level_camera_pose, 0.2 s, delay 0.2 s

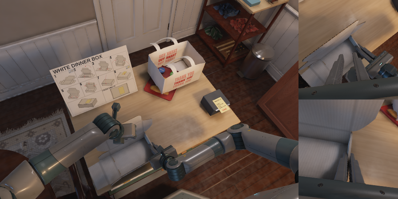R 55 1060 341, -34 71 62, 86 -2 50, 6. L -51 868 320, 25 94 22, 96 -26 1, 26. Base. Camera 1106, 3 86 51, 100 -4 0
R514765335466571562586498550006 L487717330525594522596474501026 B500500500

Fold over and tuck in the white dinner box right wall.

R514766335466571562586497550006 L503744340516593533583469546016
